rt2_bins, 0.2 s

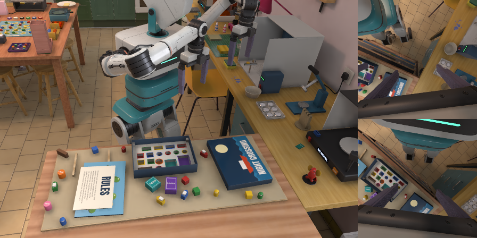R 305 -2 279, 0 0 -100, 0 100 0, 128. L 338 283 336, 0 0 -100, 0 100 0, 128. Base. Camera 1027 -830 931, -55 57 -61, 70 72 5

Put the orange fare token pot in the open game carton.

0 128 128 128 128 128 128 0 128 128 128 128 128 128 0 128 128 109
